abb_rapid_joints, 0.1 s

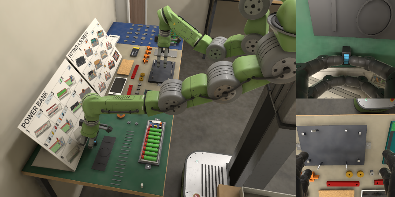R joints 21 -17 63 69 113 156 2, 447 -335 138, 0 0 -100, 0 100 0, 126, tips 18 -74 147, 18 74 147, -18 74 147, -18 -74 147. L joints 1 50 -2 33 157 82 65, 712 211 20, 21 0 -98, 0 100 0, 8, tips 19 12 131, 18 -12 131, -18 -6 129, -18 6 130. Torso joints 757. Base. Camera 359 792 899, 11 -71 -69, -99 -16 1
T_ROB_R: MoveAbsJ [20.6,-16.7,63.2,69.4,113.1,156.0,2.5], vmax, fine, tool0;
T_ROB_R: g_MoveTo 126.1;
T_ROB_R: Set_thumb [18.4,-73.8,146.7];
T_ROB_R: Set_index [18.4,73.7,146.7];
T_ROB_R: Set_middle [-18.4,73.7,146.7];
T_ROB_R: Set_ring [-18.4,-73.7,146.7];
T_ROB_L: MoveAbsJ [1.4,50.3,-1.8,32.8,157.1,81.5,65.5], vmax, fine, tool0;
T_ROB_L: g_MoveTo 8.1;
T_ROB_L: Set_thumb [18.5,12.4,130.9];
T_ROB_L: Set_index [18.4,-11.7,131.1];
T_ROB_L: Set_middle [-18.4,-6.2,129.4];
T_ROB_L: Set_ring [-18.4,6.1,129.5];
Set_torso [756.8];
Set_base [0.0,0.0,0.0];

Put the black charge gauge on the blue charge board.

T_ROB_L: MoveAbsJ [1.4,49.6,-0.9,33.9,156.6,83.0,64.9], vmax, fine, tool0;
T_ROB_L: g_MoveTo 0.0;
T_ROB_L: Set_thumb [18.5,7.8,128.5];
T_ROB_L: Set_index [18.4,-5.6,128.1];
T_ROB_L: Set_middle [-18.4,-3.1,128.2];
T_ROB_L: Set_ring [-18.4,3.0,128.4];
Set_base [0.1,-0.1,0.0];
